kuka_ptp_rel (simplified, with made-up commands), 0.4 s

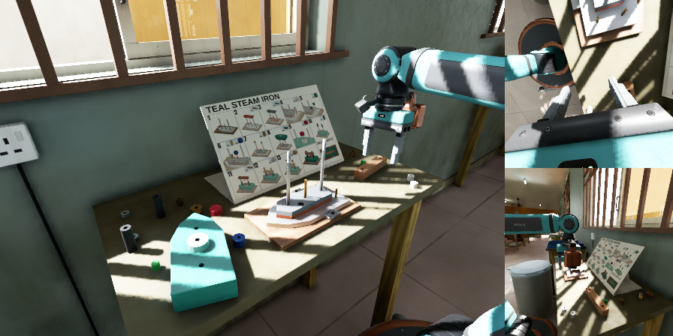R joints 4 -26 114 4 96 78, 371 -4 135, -6 8 -99, 99 15 -5, 70. Camera -101 584 448, 82 -37 -44, -43 -90 -5

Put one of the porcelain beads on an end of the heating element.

PTP_REL {A1 16.00, A2 0.28, A3 2.51, A4 1.32, A5 -2.19, A6 -15.99}
